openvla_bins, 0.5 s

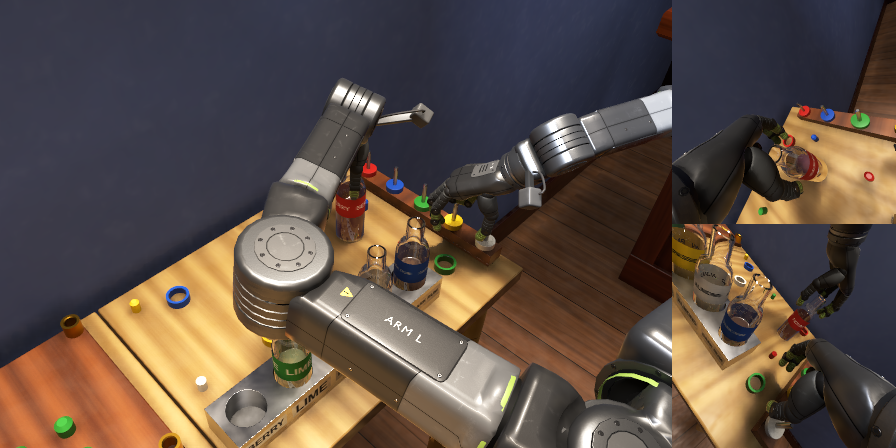R 205 5 999, -5 71 70, -92 -31 25, 55, tips 15 11 124, 24 81 126, 6 81 126, -10 40 66, -21 39 60. L 24 -81 1018, -1 73 68, 12 68 -72, 67, tips 15 -6 124, 24 -88 125, 6 -88 126, -10 -40 66, -21 -39 59. Base. Camera 775, 0 -73 -69

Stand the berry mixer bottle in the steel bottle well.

119 153 140 129 125 130 128 127 129 128 128 127 128 128 128 128 128 129 128 128 128 129 128 139 139 128 128 128 179 128 128 128 128 128 128 128 128 128 128 128 128 128 128 128 128 128 128
